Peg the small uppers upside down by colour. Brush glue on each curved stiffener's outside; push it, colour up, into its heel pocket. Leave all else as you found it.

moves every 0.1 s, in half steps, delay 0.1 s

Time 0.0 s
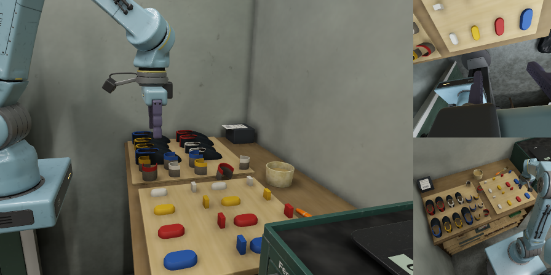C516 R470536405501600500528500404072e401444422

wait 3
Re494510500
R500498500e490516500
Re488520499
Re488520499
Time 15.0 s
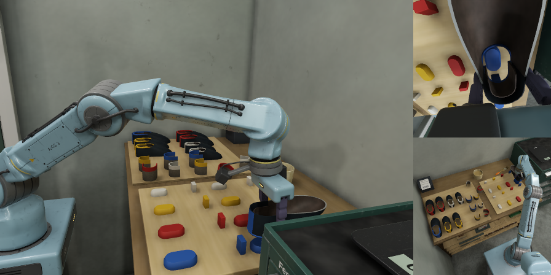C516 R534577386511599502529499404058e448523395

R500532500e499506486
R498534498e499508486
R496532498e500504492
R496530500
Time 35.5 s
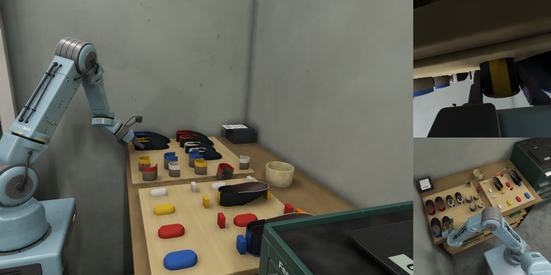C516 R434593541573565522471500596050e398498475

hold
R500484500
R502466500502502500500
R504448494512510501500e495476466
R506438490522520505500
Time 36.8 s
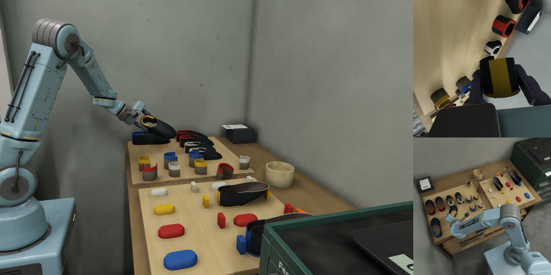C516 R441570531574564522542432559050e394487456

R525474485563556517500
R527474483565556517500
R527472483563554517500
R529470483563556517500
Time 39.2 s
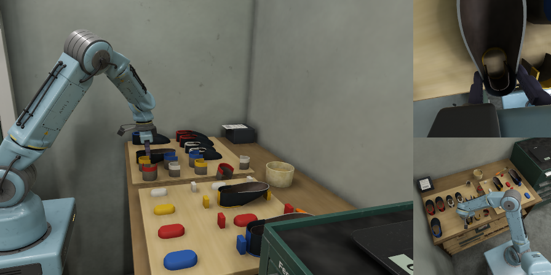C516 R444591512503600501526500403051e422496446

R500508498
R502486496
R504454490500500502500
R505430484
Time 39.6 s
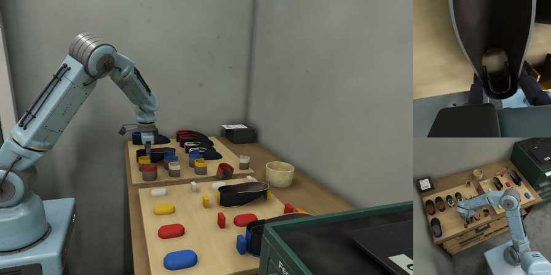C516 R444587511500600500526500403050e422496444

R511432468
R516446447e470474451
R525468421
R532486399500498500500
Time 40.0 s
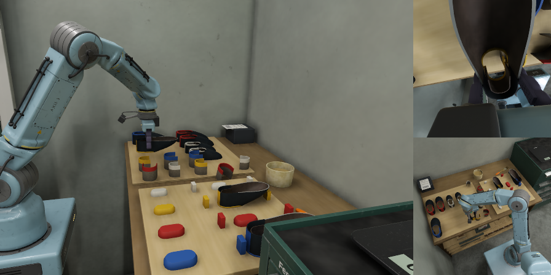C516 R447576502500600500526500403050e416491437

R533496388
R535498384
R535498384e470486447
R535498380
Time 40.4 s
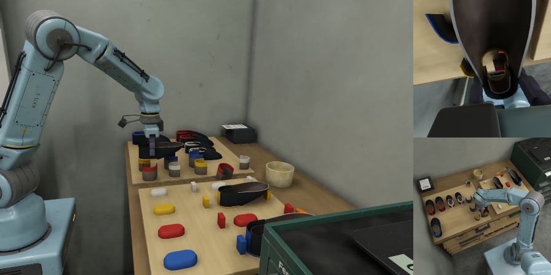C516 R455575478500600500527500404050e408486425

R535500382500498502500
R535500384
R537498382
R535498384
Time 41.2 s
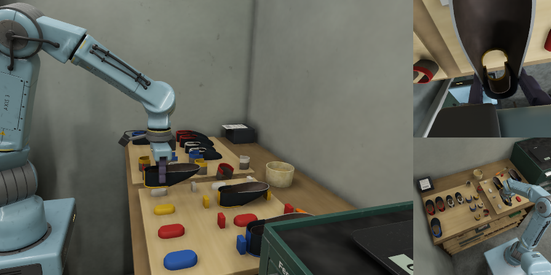C516 R470575427500600501529501404050e401485406

R519508437
R510508464
R505504486
hold
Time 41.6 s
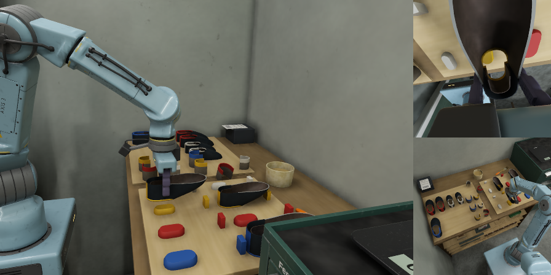C516 R474576414500600500529500404050e403487400

hold
hold
hold
R503508518500502502500
R505516534500504504500
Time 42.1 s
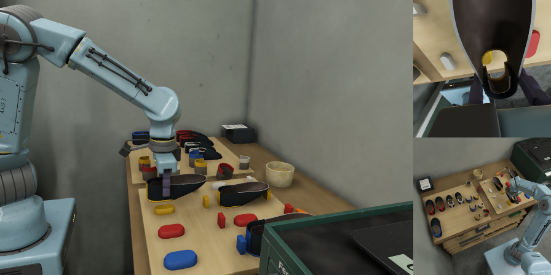C516 R474577416499600500528501404050e404487400

R505522526
R500526508
R498532500
R500536500
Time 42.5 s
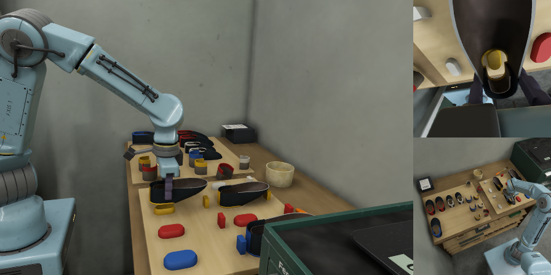C516 R474583419498600500527501404050e408489400

R500532500
R500528500
R500522500
R500516500e509508488
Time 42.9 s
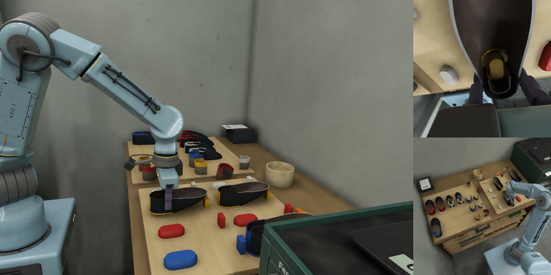C516 R475589419498600501527501404050e412491399

R500508498e506506490
Re506504494
hold
hold
R500500500500500500500
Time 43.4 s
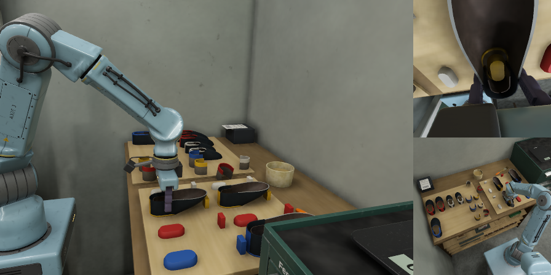C516 R474590419499600500527500404050e412491398

hold
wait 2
R500500500500500500514
hold
hold
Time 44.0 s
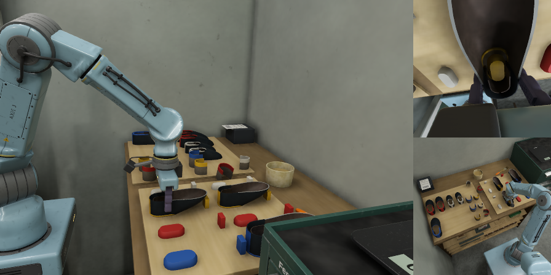C516 R474590419499600500527500404050e412491398

hold
hold
hold
R500482504502500502500
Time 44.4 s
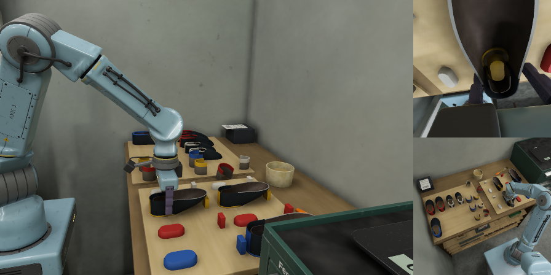C516 R474590419499600500527500404064e412491398

R498460506
R498442504
R498438504500500500460
R495460518500500500460
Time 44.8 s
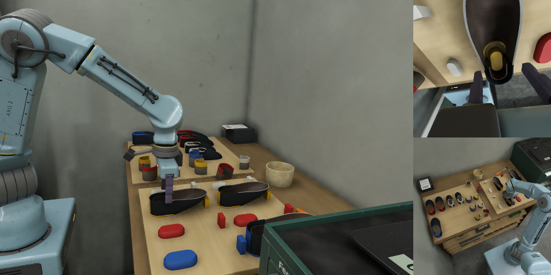C516 R474578420498600501527501404061e406488400

R488486537500500500460
R479500567500500500470
R470502591
R463502608e500494536
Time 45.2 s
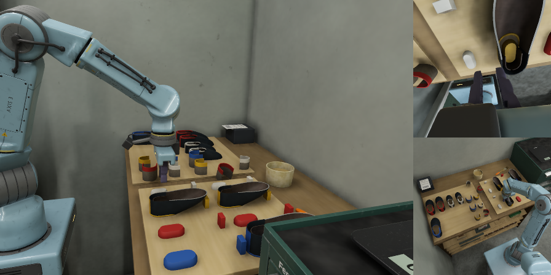C516 R471577431498600501527501404021e405486404

R463500612e504496536
R461500616e508498540
R461500616498500498500e512500542
R461500616
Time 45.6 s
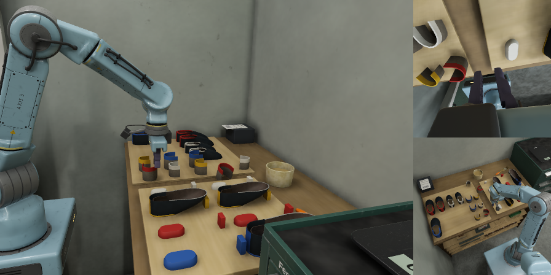C516 R462577456498600501527501404021e405485413

R461502618
R463502616
R463500614
R463498616502500498500
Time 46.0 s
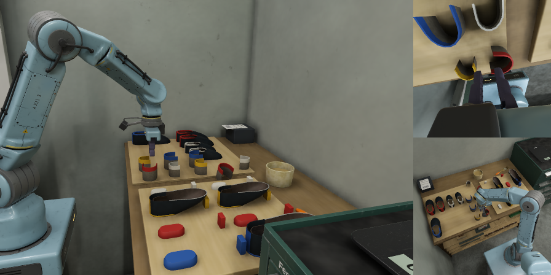C516 R453577485499600500527500404021e411487426

R461500618
R461500618e533526565
R463500616e533530569
R463500616500500498500e525532577
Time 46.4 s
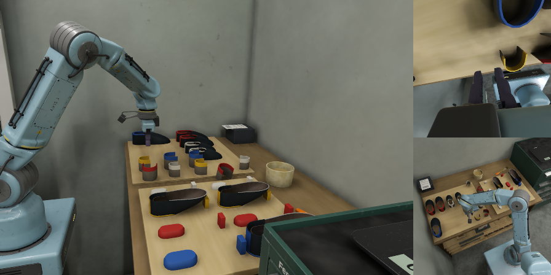C516 R445577508499600500527500404021e416491437

R461500618
R461500618
R461500616
R461500614
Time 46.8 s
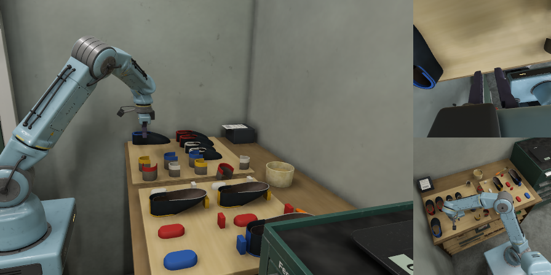C516 R436577533500600500527500404021e420499455

R463500612
R466502600e494548582
R472504583e491546570
R481504561502502500500e488534551
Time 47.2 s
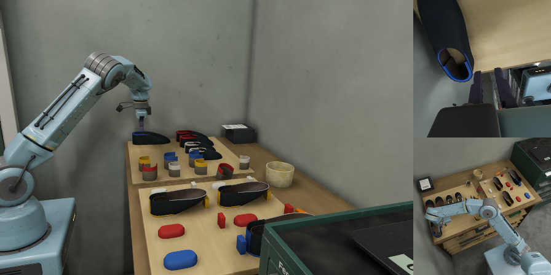C516 R428577558499600499527500404021e418511479

R488504537e491520530
R497502514
hold
hold
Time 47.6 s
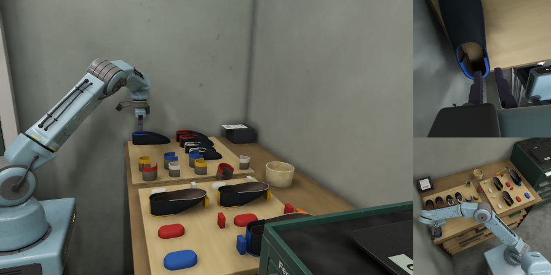C516 R426578563500600500526500403021e417514483

hold
hold
R504522500500498500500
R506546498
R506550494500498500500
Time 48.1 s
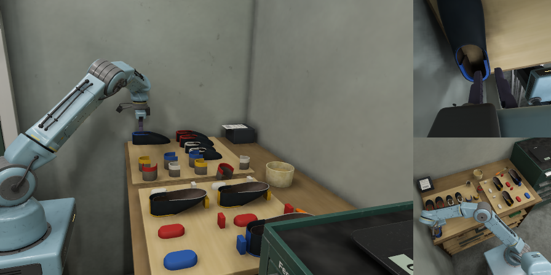C516 R427581563500600500527500404021e417514483

R504538492
R500520496
R500508500
hold
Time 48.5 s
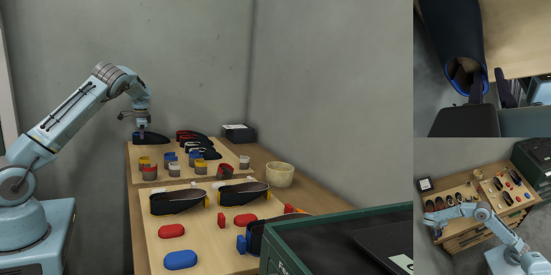C516 R427588562500600500527500404021e420516483

R500500500500500500486
hold
hold
hold
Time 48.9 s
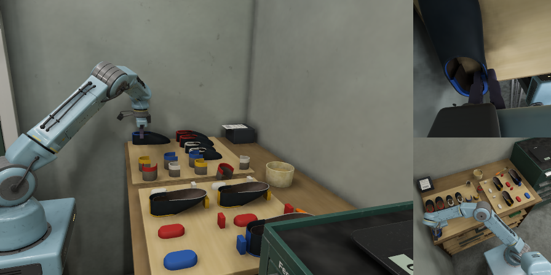C516 R427588562500600500527500404008e420516483

hold
hold
R502494496
R501488488
R505488476
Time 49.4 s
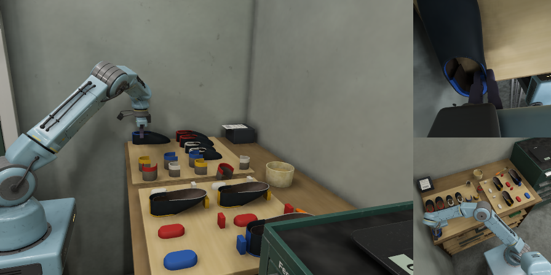C516 R428587561500600500527500404007e420515482

R509492466500498500500
R509504466
R505512474
R501514484e511500487
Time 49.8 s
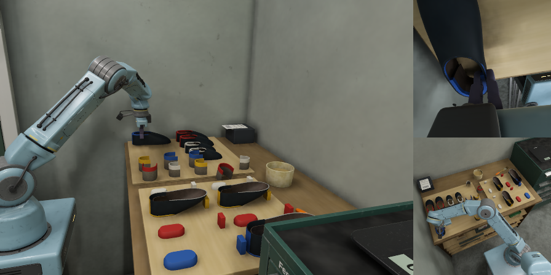C516 R429587555500600500528501404007e421512477

R502510492
hold
hold
R500504500500500500513
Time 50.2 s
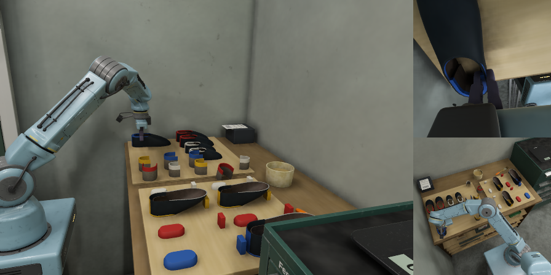C516 R429588554500600501528501404007e422512476

hold
R500500500
R500496502
hold
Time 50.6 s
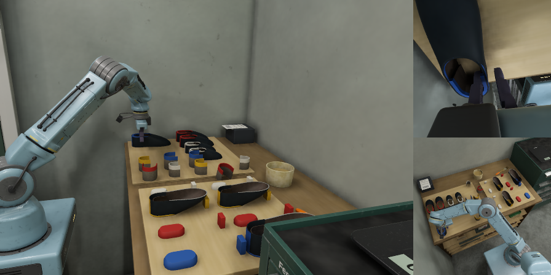C516 R429588554500600501528501404020e422512476

R500500502
hold
hold
R498484504
R498466506
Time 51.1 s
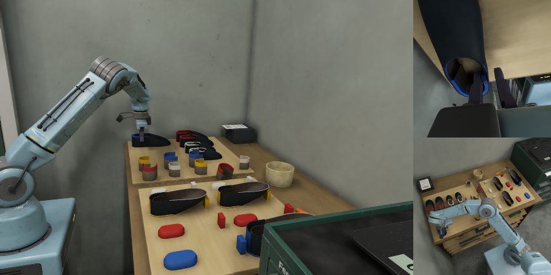C516 R429588554500600501528501404020e422512476

R498452506
R500452502500500498540
R500470498505500488540
R502490496509498472540
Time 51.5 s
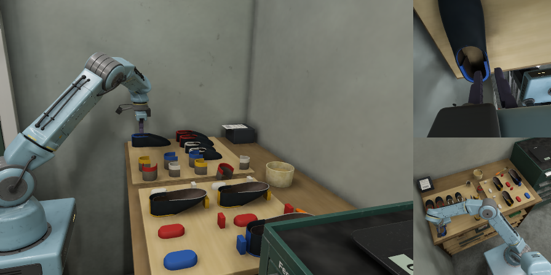C516 R429578555502600501528501404024e419509476

R504494494514492453540
R504490494517484439500e439450479
R502486492509466438500
R502488496495448440500
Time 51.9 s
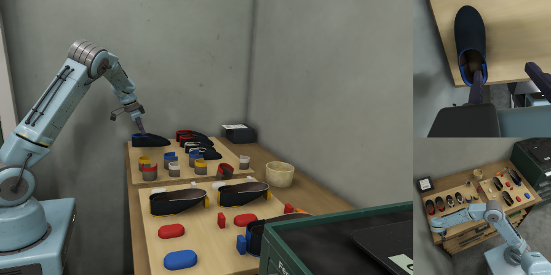C516 R429576553541590515541496409069e406498471

R502490496480438447500
R500494496466434453500
R500498496456434458500
R500500496452434460500
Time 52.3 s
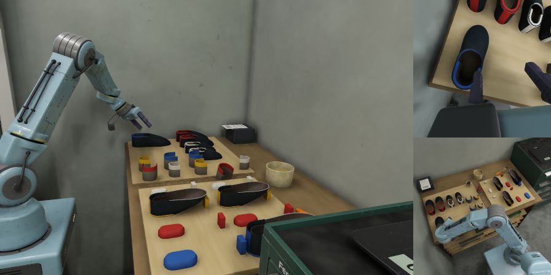C516 R430575553561576522569464437069e400495470

R500502498448436460500
R498502498446436460500
R496504498442438466500
R498504494439440471500
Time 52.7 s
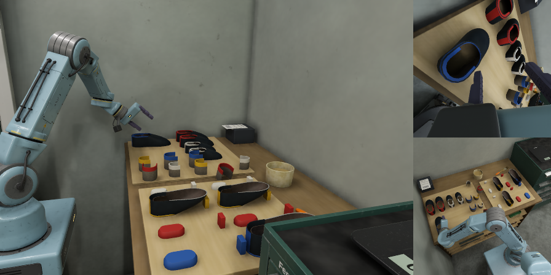C516 R429575552570566527567426504069e395494471

R498508496435442473500
R498510494433442473500
R498510496433444475500
R498508494433444477500
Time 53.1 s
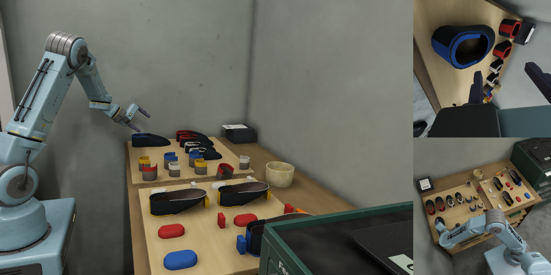C516 R429577551572564526541430558069e393494472

R496510496431444477500e500502506
R496510496431444477500
R498510496433446479500
R498506494439452481500
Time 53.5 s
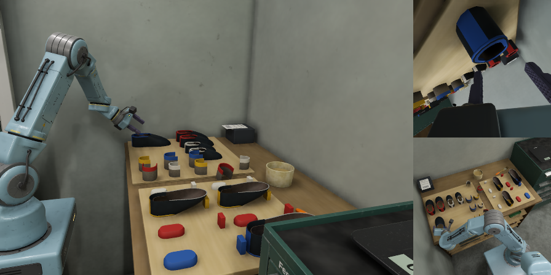C516 R428580550573565523493473596069e392495474

R498506496453462486500
R498504498470474491500
R500502498484488495500
R500500500
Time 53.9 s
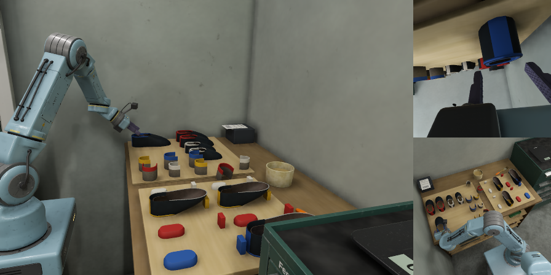C516 R428580549573564522471500596069e391495475

hold
hold
hold
R506528504
R510552508
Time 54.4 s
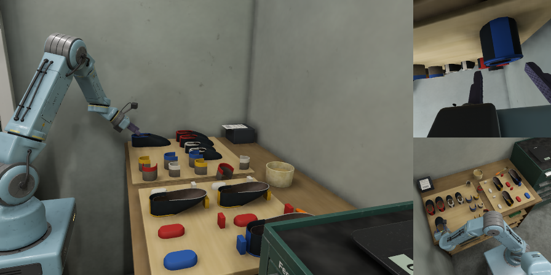C516 R428580549574564522472500596069e391495475

R509556512
R504542510
R502524508
hold
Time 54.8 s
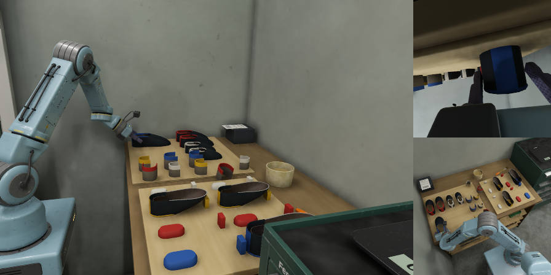C516 R429591551574564521472500596069e394501482

hold
R500500500500500500487
hold
hold
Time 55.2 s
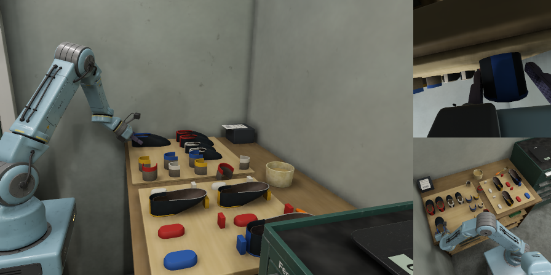C516 R430592552574564522472500596069e394501483

hold
hold
hold
R500484500
R500466498502502500500
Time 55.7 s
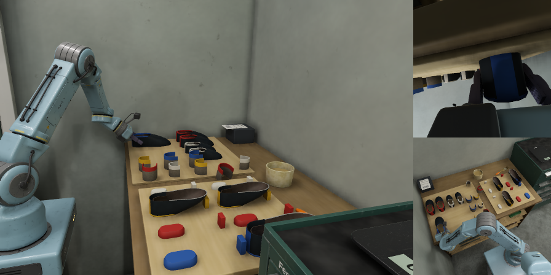C516 R430592552574564522472500596058e394501483

R502448492510510504500
R507438488522518507500
R513442477538532510500
R519452469551544514500
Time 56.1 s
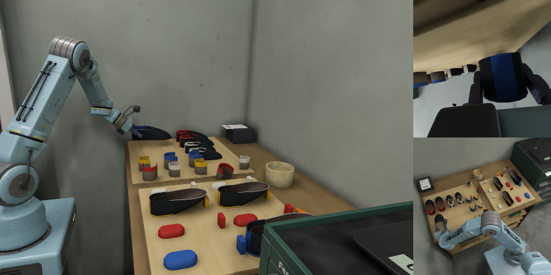C516 R431580550573564522482487598058e392495474

R521458465557552518500
R520464463561554517500
R523466467563556517500
R523468471563556517500e504484462
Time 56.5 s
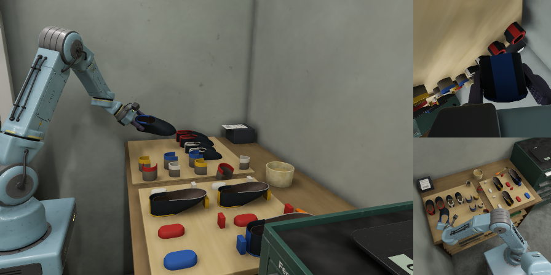C516 R434572543573564521517452586058e391491466

R525472473563554517500
R525474473563554517500
R527470477563556517500
R529468477563556517500
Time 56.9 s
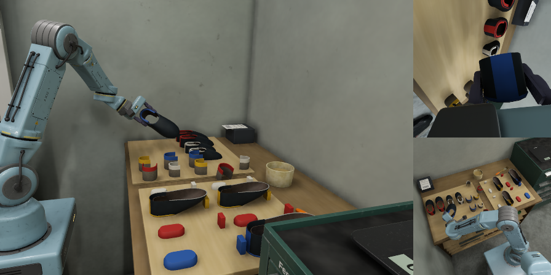C516 R440565537573564521554426539058e392487458

R531464477563556517500
R533462477563554515500
R535464478563554515500
R537466476563556517500
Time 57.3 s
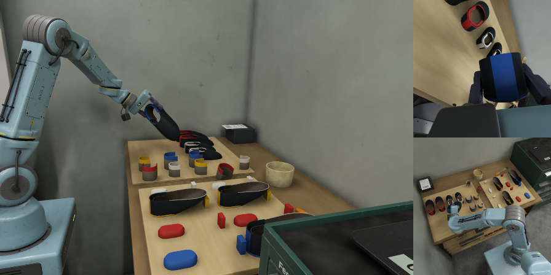C516 R447558532574564521567430477058e390485452

R541468474563554517500
R543474470563554517500
R543480470561554515500
R541490474557550516500
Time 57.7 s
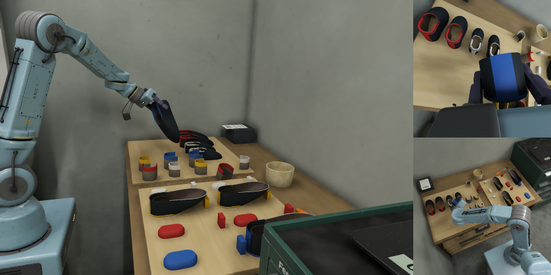C516 R457550525574564521550468419058e389483446

R533514479545540512500
R523540483530528511500
R502564490515516511500
R480576489503506514500
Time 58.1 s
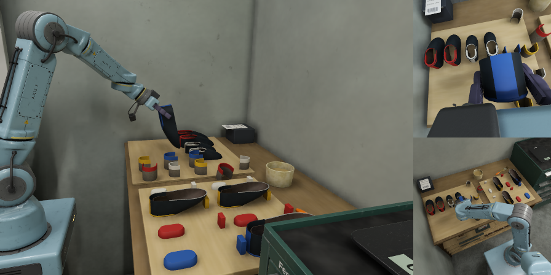C516 R463554521573565520529497404058e391483446

R457576488493500524500
R445572484490500536500
R443578484486500549497
R449578488484500555500
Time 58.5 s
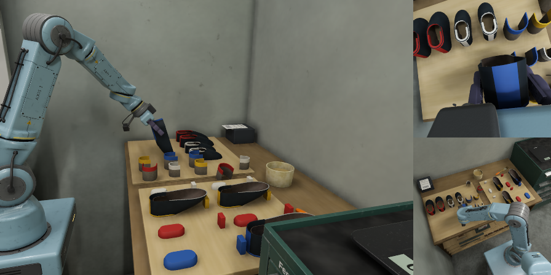C516 R454569518561577516526500403058e394485448

R458572490485500559500e574528503
R468568491485498561500e590536502
R478556493486498555500
R484544499488498547500
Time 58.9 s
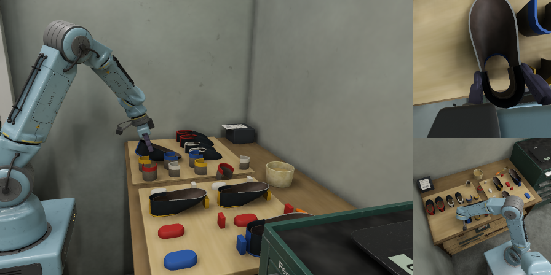C516 R446585516525597506525500403058e408490449

R490532500491498532500
R496524500497500518500
R498504496498500508500
R502484494
